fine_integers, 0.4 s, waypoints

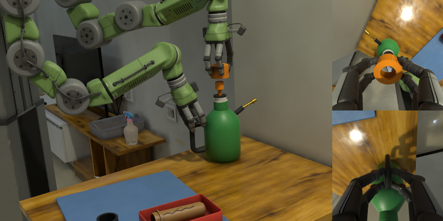R 516 12 132, 30 16 -94, -46 89 0, 10, tips 19 -12 146, 18 14 146, -18 14 145, -18 -13 146. L 596 54 303, 0 0 -100, -32 -95 0, 39, tips 19 28 146, 18 -27 146, -18 -27 146, -18 29 146. Base. Camera 692 -1362 580, -19 94 -27, 98 17 -8
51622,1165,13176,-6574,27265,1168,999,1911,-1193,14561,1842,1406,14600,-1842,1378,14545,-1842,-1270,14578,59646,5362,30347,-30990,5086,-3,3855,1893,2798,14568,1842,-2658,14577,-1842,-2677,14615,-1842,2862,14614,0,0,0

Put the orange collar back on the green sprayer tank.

51625,1170,13205,-6575,27255,1169,0,1879,1234,13235,1742,-2107,12499,-1942,-1910,12647,-1942,1891,12821,59626,5207,26726,-30986,5085,8,2364,1764,378,13662,1942,940,12978,-1742,1023,12915,-1742,-838,13015,-4,17,0
